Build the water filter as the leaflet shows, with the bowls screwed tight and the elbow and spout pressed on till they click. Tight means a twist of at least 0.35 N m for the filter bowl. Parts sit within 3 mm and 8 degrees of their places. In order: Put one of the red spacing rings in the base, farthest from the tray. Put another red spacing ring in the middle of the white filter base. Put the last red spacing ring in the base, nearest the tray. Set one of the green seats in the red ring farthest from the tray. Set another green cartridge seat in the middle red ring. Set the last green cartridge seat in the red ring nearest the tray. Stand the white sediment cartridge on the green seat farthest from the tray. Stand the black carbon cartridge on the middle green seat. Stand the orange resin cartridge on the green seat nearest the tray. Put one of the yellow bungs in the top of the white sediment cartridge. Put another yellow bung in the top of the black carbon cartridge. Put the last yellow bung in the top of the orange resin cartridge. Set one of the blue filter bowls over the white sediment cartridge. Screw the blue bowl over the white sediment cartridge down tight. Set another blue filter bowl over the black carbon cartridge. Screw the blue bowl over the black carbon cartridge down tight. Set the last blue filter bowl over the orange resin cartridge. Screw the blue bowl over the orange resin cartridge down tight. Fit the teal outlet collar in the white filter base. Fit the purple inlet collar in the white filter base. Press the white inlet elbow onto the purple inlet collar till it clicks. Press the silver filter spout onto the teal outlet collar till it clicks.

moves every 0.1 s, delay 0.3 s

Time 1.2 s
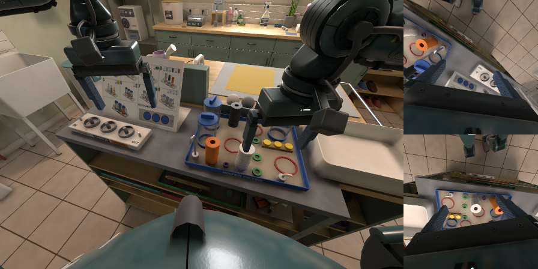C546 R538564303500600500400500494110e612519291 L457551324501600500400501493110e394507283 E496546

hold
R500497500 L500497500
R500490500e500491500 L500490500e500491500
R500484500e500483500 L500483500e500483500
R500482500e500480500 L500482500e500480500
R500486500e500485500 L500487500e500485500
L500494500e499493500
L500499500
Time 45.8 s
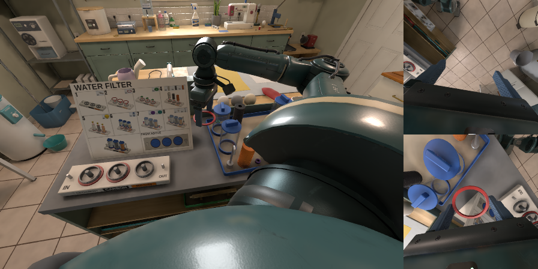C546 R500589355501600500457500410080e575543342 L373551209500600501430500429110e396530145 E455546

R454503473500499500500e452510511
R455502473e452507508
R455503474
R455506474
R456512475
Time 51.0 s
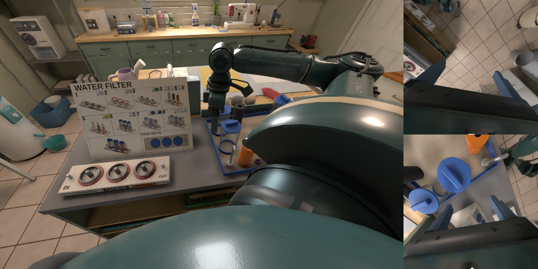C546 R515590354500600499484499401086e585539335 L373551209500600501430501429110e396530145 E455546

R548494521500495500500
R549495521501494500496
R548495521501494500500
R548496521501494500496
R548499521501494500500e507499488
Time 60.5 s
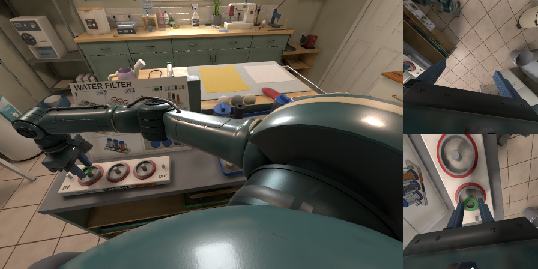C546 R400617317500600500509500400033e475557317 L373551209500600501430500429110e396530145 E455546

hold
hold
R500500500500500500510
R500500500500501500509
hold
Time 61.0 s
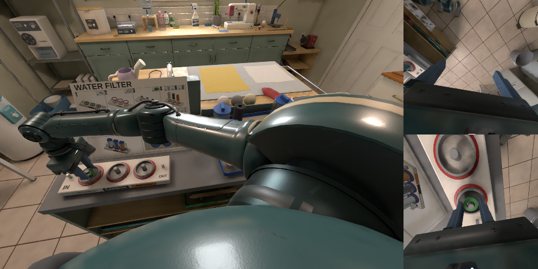C546 R400620318500600500509500400033e475558317 L373551209500600501430500429110e396530145 E455546

R500500500500500500500
R500499500
R500496500
R500491500
R501482500
R503473500e503486510
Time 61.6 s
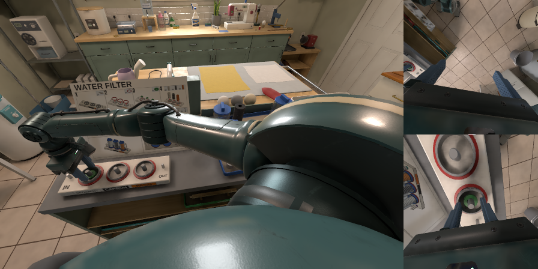C546 R400620318500600500508500400042e475558317 L373551209500600501430500429110e396530145 E455546

R509462500500502500500e509482518
R518456500500505500508
R530460501499508499500
R541470502499511499500
R549482503499513499500
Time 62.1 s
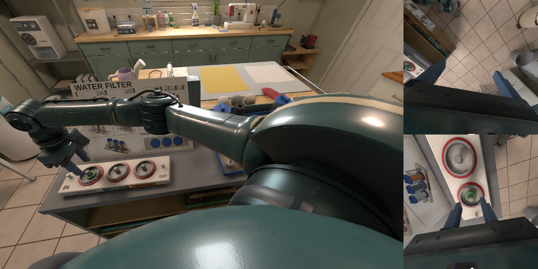C546 R402608318500600500507500400042e477553322 L373551209500600501430501429110e396530145 E455546

R553491504499514499500
R554497504500514499500e546503528
R554499504500514499500e548495526
R555501505499514499500e549496522
R555501506499514499500e550502517
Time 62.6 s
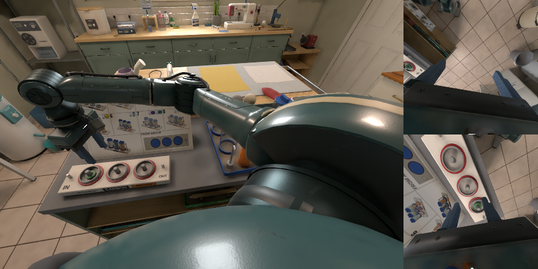C546 R427593319500600500484500401050e500552341 L373551209500600501430501429110e396530145 E455546

R554501507499514499500
R554500507499515499500
R554500508499515499500
R554500508500514499500
R553500509500514500500
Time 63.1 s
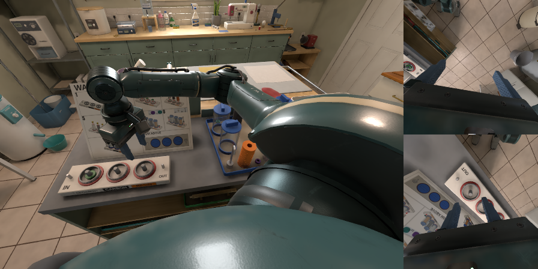C546 R453593323500600500462500408050e522552349 L373551209500600501430501429110e396530145 E455546

R553500510499515500500
R553500511499515499500
R553500512500514499500
R552500512500514500500
R552499512500514500500
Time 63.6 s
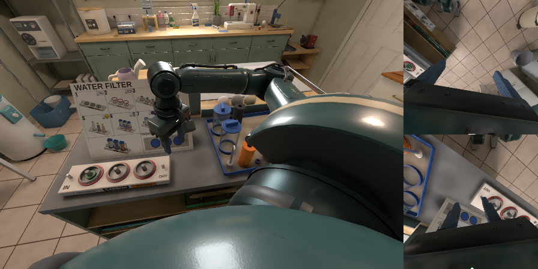C546 R482593328499600500438499422050e553550349 L373551209500600501430501429110e396530145 E455546

R552499513500514500500
R552499514500514500500
R552499515500514500500
R552499515500514499500
R551499516500514499500
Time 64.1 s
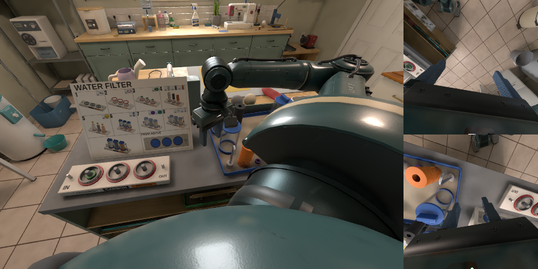C546 R513592335499600500418500443050e591536330 L373551209500600501430501429110e396530145 E455546

R551500516500514500500e522481456
R551500517500514500500e518486459
R551499518500515500500e513488464
R551499519500515500500e509490470
R550501518500514500500e506493476
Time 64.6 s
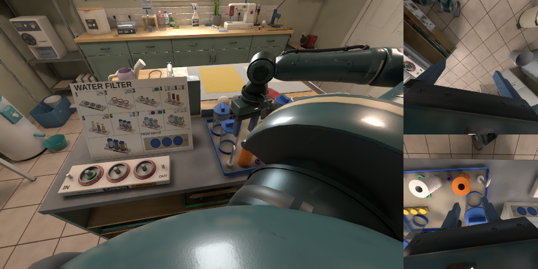C546 R538592343500600500407500463050e605525310 L373551209500600501430501429110e396530145 E455546

R550506519500513499500e504495483
R547512519500513499500e503499490
R540524517500512500500
R533536514501510500500
R521546509501506499500
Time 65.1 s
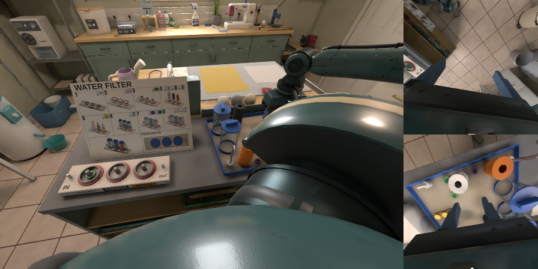C546 R566593353500600500401500489050e610520294 L373551209500600501430501429110e396530145 E455546

R511549505500503499500
R503543503
R500532501
R500517500
hold
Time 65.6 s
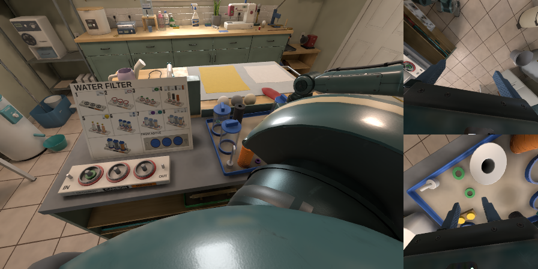C546 R581613359500600499400500505050e609523299 L373551209500600501430501429110e396530145 E455546

hold
hold
R500504499
R500510499500500499500
R500516500
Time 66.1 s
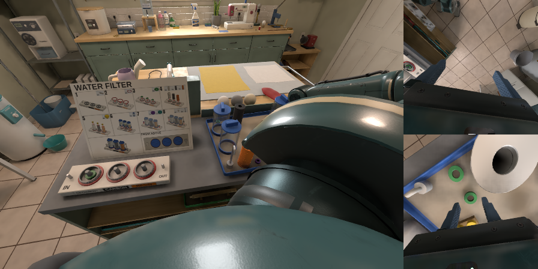C546 R581621360500600500400500505050e608525303 L373551209500600501430501429110e396530145 E455546

R500518500
R500513500
R500506500
R500502500
hold
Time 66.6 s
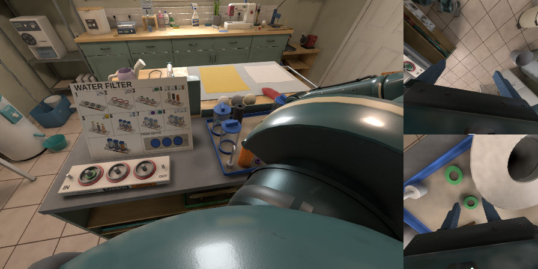C546 R581628359501600499400501505050e607526306 L373551209500600501430500429110e396530145 E455546

hold
R500500500500500500496
hold
R499500500500500500496
hold
R500500500500500500496
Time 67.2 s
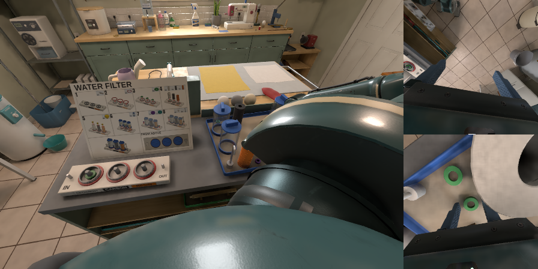C546 R581629359501600500400501505046e607526307 L373551209500600501430500429110e396530145 E455546

Re501504499
R500500500500500500496
hold
R500500500500500500496
hold
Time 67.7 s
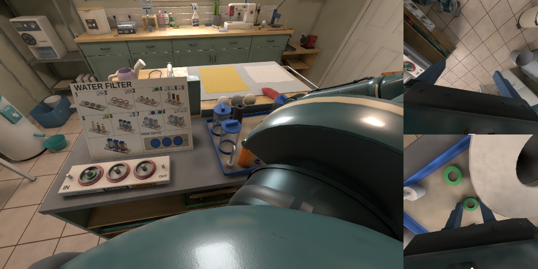C546 R581629359501600500400501505038e607527307 L373551209500600501430500429110e396530145 E455546

hold
R500500500500500500496
R500500500500500500496
R500500500500500500505
hold
R500498500
R500487500
R500474500
R501460499
R500450499
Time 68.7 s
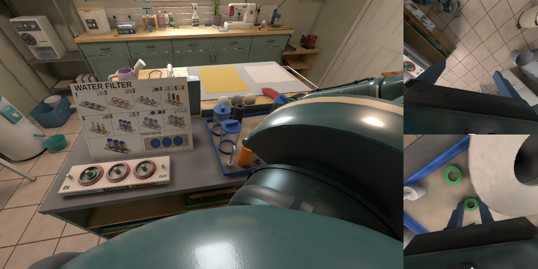C546 R581628359501600500400501505033e607527306 L373551209500600501430500429110e396530145 E455546

R498446498e505491478
R495446497
R486450493499500501500
R475457488
R463470483
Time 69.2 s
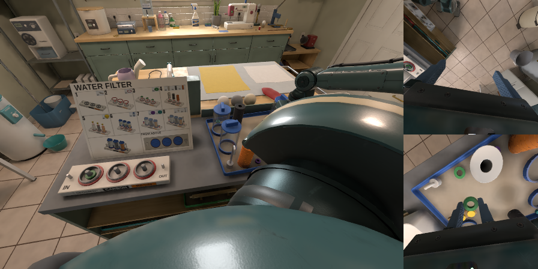C546 R580600359501600500400501505033e610521294 L373551209500600501430500429110e396530145 E455546

R455484480e499500505
R450497479e498503513
R449504480e495505522
R449507480e493509528
R449507481
